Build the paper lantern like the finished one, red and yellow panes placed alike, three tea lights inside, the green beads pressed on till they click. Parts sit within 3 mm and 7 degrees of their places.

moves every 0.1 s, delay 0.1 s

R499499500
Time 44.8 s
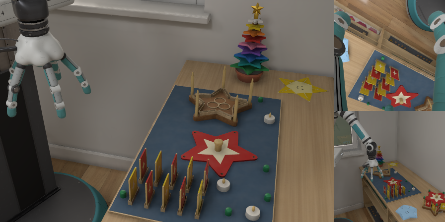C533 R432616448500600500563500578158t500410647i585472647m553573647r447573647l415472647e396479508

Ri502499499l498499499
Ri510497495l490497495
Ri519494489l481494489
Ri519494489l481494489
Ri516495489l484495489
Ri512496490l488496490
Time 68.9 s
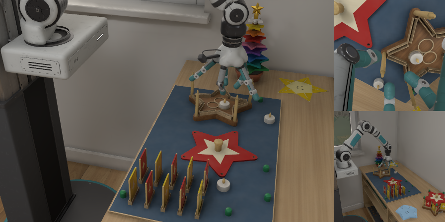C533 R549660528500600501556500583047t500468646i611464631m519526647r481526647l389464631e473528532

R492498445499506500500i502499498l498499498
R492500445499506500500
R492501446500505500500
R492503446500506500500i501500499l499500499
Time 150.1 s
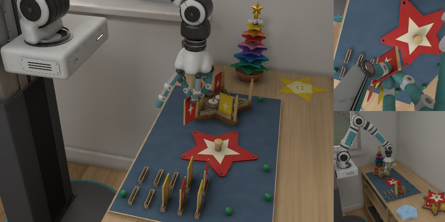C533 R521645501499600500568501427004t500492646i602467638m506508648r493508647l399467638e450513524

R519495550501516499500t500504498m496496497
R519497550501517499500
R519498549501517500500
R519499549501516500500
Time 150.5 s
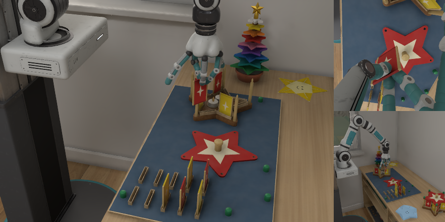C533 R529644522499600500549500413003t500492646i602467638m506508647r493508647l399467638e453514531

R520499549500516499500
R518501547500516500500
R513506536501514500500
R508512523501510499500
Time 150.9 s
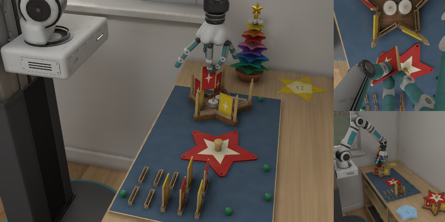C533 R537645542499600500528500404003t500492646i602467638m506508647r493508647l399467638e459517538

R503509510501505499500
hold
hold
hold
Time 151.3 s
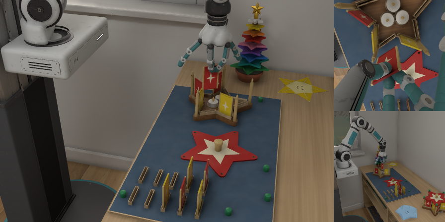C533 R538648545499600500523500403003t500492646i602467638m506508647r493508647l399467638e461519539

hold
hold
R499499498
hold
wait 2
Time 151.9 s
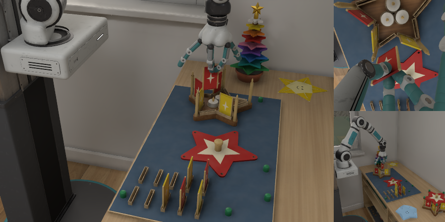C533 R538648544499600500523501403003t500492646i602467638m506508647r493508647l399467638e461519539

R498506500
R497514500500500501500
R498526500
R499534500
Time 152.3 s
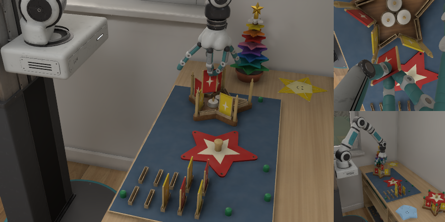C533 R538654545498600500523501403003t500492646i602467638m506508647r493508647l399467638e465521540

R498538500t500503499m496495497
R498535499
R499526499m497496497
R499516499
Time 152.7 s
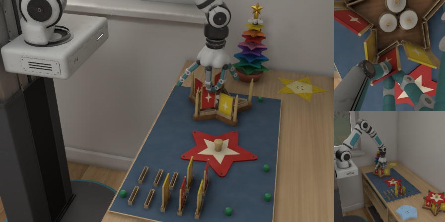C533 R538669545498600500523501403003t500491647i602467638m506508648r493508647l399467638e473528540

R499509499500503499500
R499506499500506499500
R499505499
R499503500500502500500
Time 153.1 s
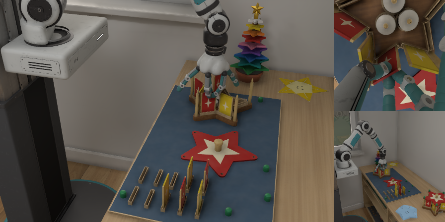C533 R538673545499600500518501402003t500492647i602467638m506508647r493508647l399467638e475530540

hold
Rr503496498
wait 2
Rt500502499m498498499r502498499
Rt500501500m499500500r500501500
Rt500499500m500501500
Rm500501500r499501500
Rt500499499m501501499
Rt500498499r499501499
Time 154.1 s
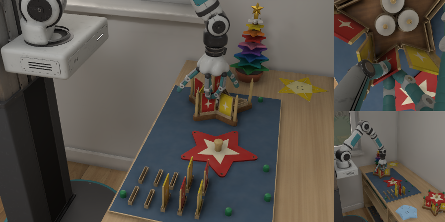C533 R538673545499600500517500402006t500490647i602467638m507509648r493509648l399467638e475530540

Rt500497500m501501500r499502500
Rm501501500
R499499499t500497500i505499496m501502500r499502500l495498497
Rt500496500i508498494m502503500r498503500l493498495
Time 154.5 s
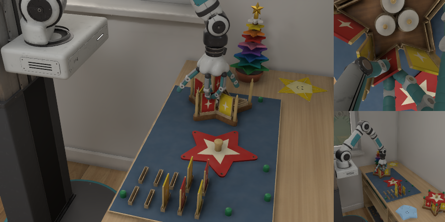C533 R538673545499600500517500402010t500487647i602466638m508510647r492511648l398467637e475530540

Ri509497493m501503500r499502499l492497494
Ri507498494l494498495
Rl495498496
Rl497499497
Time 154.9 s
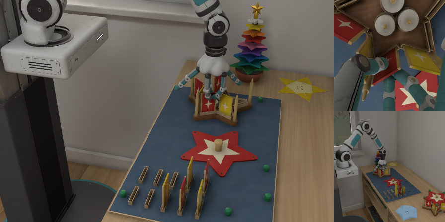C533 R538673545499600500517500402016t500484647i610464632m509513647r491513647l389464631e475530540

Ri503499497
hold
hold
hold
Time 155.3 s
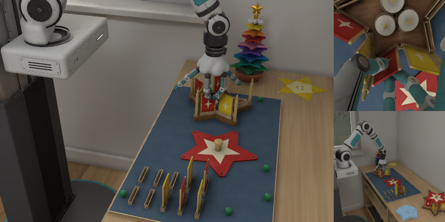C533 R538673545499600500517500402016t500484647i611464631m509513647r491513647l388463629e475530540

Ri503499497
hold
hold
R498487499500499500500
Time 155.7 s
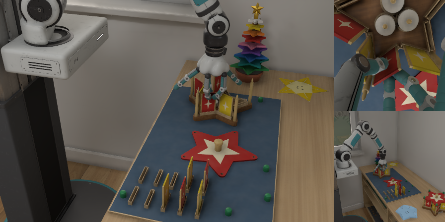C533 R538673545499600500517500402016t500484647i611464630m509513647r491513647l388463629e475530540

R497476496500498500500
R492473482500494500500
R487477467501489500500
R483483455501486500500
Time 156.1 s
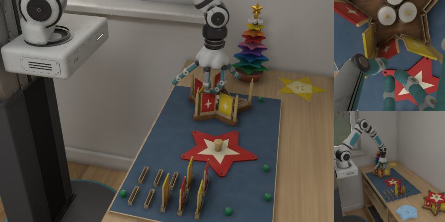C533 R535663538499600501526501404016t500484647i612464630m509513647r491513647l388463629e468524536

R480490449500485500500
R479495447499484500500
R479498447499484500500
R479499447500485500500
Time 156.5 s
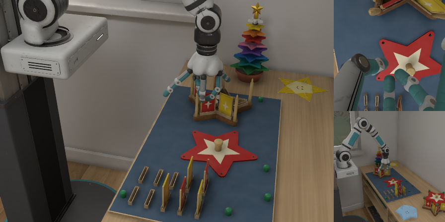C533 R527661515499600501548501412016t500484647i612464630m509513647r491513647l388463629e462520527

R479499447500485500500
R480499447499484500500
R479500447499484500500
R479500447500484500500
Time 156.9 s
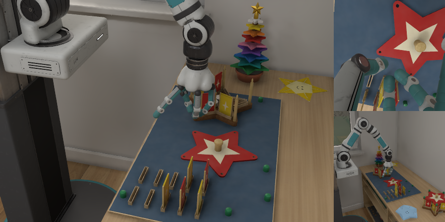C533 R518661493499600501567501426016t500484647i612464630m509513647r491513647l388463629e458519517

R479500447500485500500
R479501447499485500500
R479502447499484500500
R479503448499484500500
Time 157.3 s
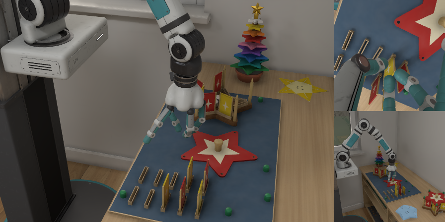C533 R510661470499600501582501443016t500484647i612464630m509513647r491513647l388463629e455521506

R480505448499485500500
R480507448499485500500
R480510451499485500500
R484514462499487500500
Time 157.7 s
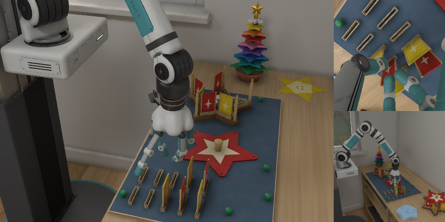C533 R501665448500600501593501463016t500484647i612464630m509513647r491513647l388463629e453526495

R490516474500490500500
R495510488
R498503497499498500500
hold
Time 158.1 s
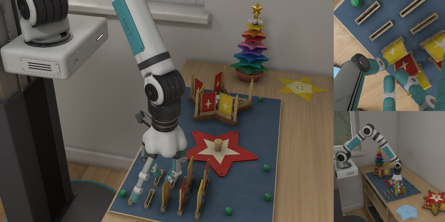C533 R499669440499600501596501472016t500484647i612464630m509513647r491513647l388463629e454530490

hold
hold
hold
R500499502
hold
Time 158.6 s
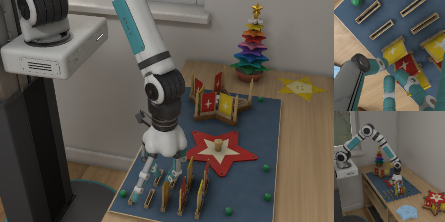C533 R499669441499600500596501472016t500484647i612464630m509513647r491513647l388463629e454530490

hold
R499499501
hold
R499500501
R499504501
R500508501
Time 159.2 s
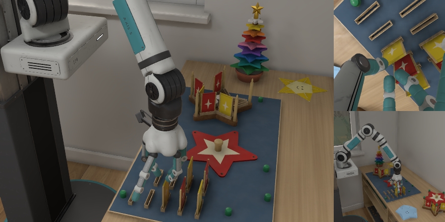C533 R499670441499600500596501472016t500484647i612464630m509513647r491513647l388463629e454530490

R500512500
R500513500
R499511500
R499508501
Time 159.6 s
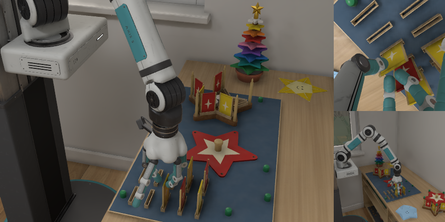C533 R499676441499600500596501472016t500484647i612464630m509513647r491513647l388463629e456533488

R499505501
hold
hold
Rt500502500i501500499m499498500r501499500
Rt500506500m497495500r503496500
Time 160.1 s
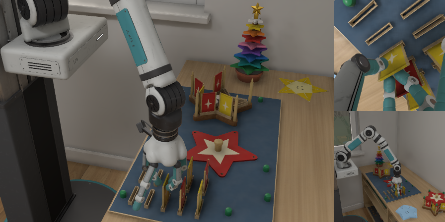C533 R499677441499600500596501472016t500484647i612464630m509513647r491513647l388463629e457534487

hold
Rt500506500i502499498m496495500r503496500
Rt500506500m496495500r503495500
Rt500506500m495494502r504495500
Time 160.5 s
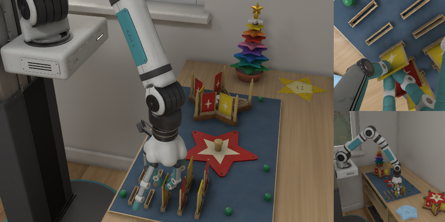C533 R499677441499600500596501472005t500491647i611464631m507508648r493509647l388463629e457534487

Rt500501499m497496500r505494501
Rt500504497i500500499m496495495r503497497l501500501
Rt500505497i498501502m495494493r503497496l504501503
Rt500506497i497501503m496496494l505502504
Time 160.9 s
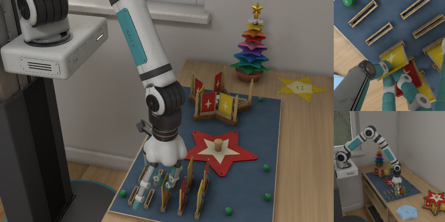C533 R499677441499600500596501472003t500491648i610464632m506507649r494507648l388463630e457534487

Ri498501502m496496496l505502505
Ri498501502r503497497l503501503
Rl504501503
R499497500500499500500t500504498l504501503
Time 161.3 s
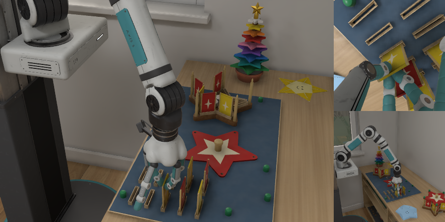C533 R499677441499600500596501472003t500492647i608465634m506508648r493508647l394465635e457534487

R500486500500498500500i499500501l504501503
R500473502500497500500
R502460508500491500500
R504453517500485500500
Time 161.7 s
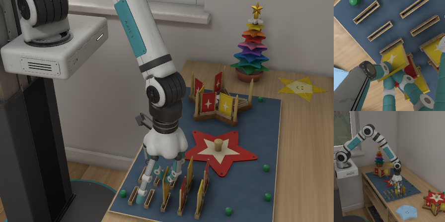C533 R499667442499600500598501479003t500492647i607465635m506508648r493508647l397466637e453528492

R507455528500482500500
R510462538500482500500
R512471545501482500500
R513478549501482500500
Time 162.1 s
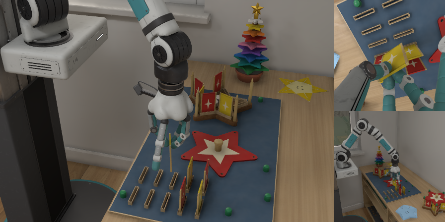C533 R504651457500600500600500506003t500492647i607465635m506508648r493508647l398466638e448517505

R513484551501482500500
R514487552500482500500
R514490552500482500500
R514493552501481500500
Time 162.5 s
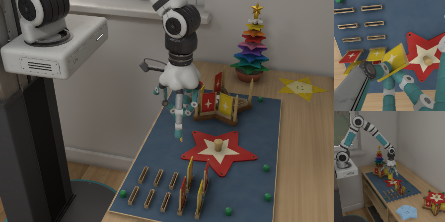C533 R510645480499600499595501532003t500492647i607465635m506508648r493508647l398466638e445513517

R514496552501481500500
R514497553501482500500m497496498l501501500
R514498553501482500500
R514498553501482499500
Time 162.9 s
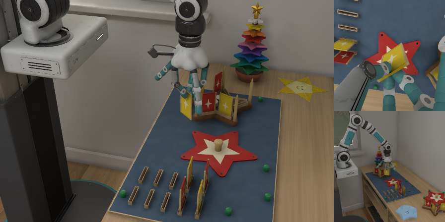C533 R517644503499600499582501557003t500492647i607465635m506508648r493508647l399467638e446511525

R514499553501482499500
R513499553501482500500
R513500552501482500500
R514499552501482499500
